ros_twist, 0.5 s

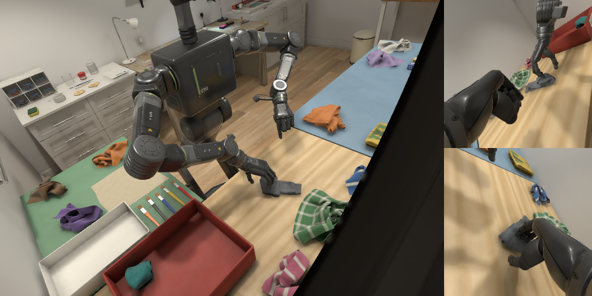R 350 -68 842, 2 2 -100, 69 72 2, 50, tips 15 16 124, 21 81 126, 4 81 126, -12 78 122, -28 80 109. L 308 129 919, 35 -36 -87, -61 61 -50, 0, tips 21 -44 80, 18 -48 125, 6 -44 74, -10 -40 66, -22 -38 60. Base. Camera 843 -561 1619, -63 44 -64, 68 72 -17

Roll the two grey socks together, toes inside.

right_twist: {linear: {x: 0.019, y: 0.019, z: 0.042}, angular: {x: 0.22, y: -0.22, z: 0.00}}
right_gripper: {position: 0.042}
right_thumb: {thumb_x: 0.000, thumb_y: 0.007, thumb_z: 0.000}
right_index: {index_x: 0.000, index_y: -0.008, index_z: 0.000}
right_middle: {middle_x: 0.000, middle_y: -0.008, middle_z: 0.000}
right_ring: {ring_x: 0.000, ring_y: -0.002, ring_z: 0.000}
right_little: {little_x: 0.000, little_y: -0.003, little_z: 0.000}
left_twist: {linear: {x: 0.000, y: 0.000, z: 0.000}, angular: {x: 0.00, y: 0.00, z: 0.00}}
left_gripper: {position: 0.000}
left_thumb: {thumb_x: 0.000, thumb_y: 0.000, thumb_z: 0.000}
left_index: {index_x: 0.000, index_y: 0.000, index_z: 0.000}
left_middle: {middle_x: 0.000, middle_y: 0.000, middle_z: 0.000}
left_ring: {ring_x: 0.000, ring_y: 0.000, ring_z: 0.000}
left_little: {little_x: 0.000, little_y: 0.000, little_z: 0.000}
cmd_vel: {linear: {x: 0.000, y: 0.000}, angular: {z: 0.000}}
